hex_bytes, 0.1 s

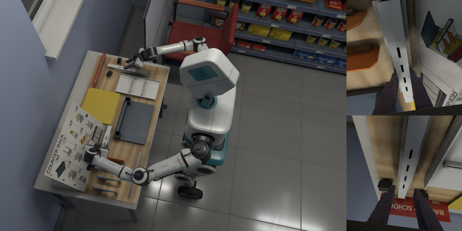R -195 1710 1184, -66 74 13, -20 0 -98, 40. L -299 1751 622, 10 84 53, -98 0 19, 26. Base. Camera 1792, 6 90 43, 100 -7 0

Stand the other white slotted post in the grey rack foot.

82B7FF8697FF808824AF376C80071C7E3813834FFF800800800
